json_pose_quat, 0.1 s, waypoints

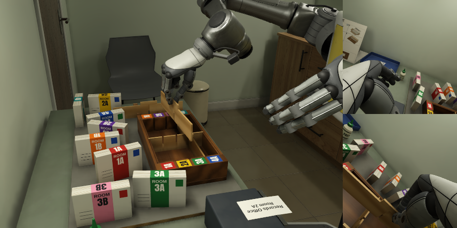R 590 10 163, 17 -17 -97, 94 33 11, 0, tips 18 45 133, 18 58 135, 7 48 68, -11 46 60. L 392 324 290, 46 -58 -67, -73 -68 10, 104, tips 9 10 133, 25 -112 135, 6 -113 135, -11 -113 131. Base. Camera 598 803 484, 0 -91 -42, -100 0 0
{"right": {"position": [0.590, 0.010, 0.163], "rotation": [0.118, 0.580, 0.806, -0.018], "gripper": 0.000, "thumb": [0.018, 0.045, 0.133], "index": [0.018, 0.058, 0.135], "middle": [0.007, 0.048, 0.068], "ring": [-0.011, 0.046, 0.060]}, "left": {"position": [0.392, 0.324, 0.290], "rotation": [0.202, 0.847, -0.345, 0.351], "gripper": 0.104, "thumb": [0.009, 0.010, 0.133], "index": [0.025, -0.112, 0.135], "middle": [0.006, -0.113, 0.135], "ring": [-0.011, -0.113, 0.131]}, "base": [0.000, 0.000, 0.000]}

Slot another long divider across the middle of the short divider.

{"right": {"position": [0.584, 0.023, 0.139], "rotation": [0.117, 0.614, 0.780, -0.024], "thumb": [0.022, 0.072, 0.120], "index": [0.024, 0.030, 0.120]}, "left": {"position": [0.392, 0.323, 0.290], "rotation": [0.201, 0.847, -0.346, 0.351]}, "base": [0.000, 0.001, 0.000]}
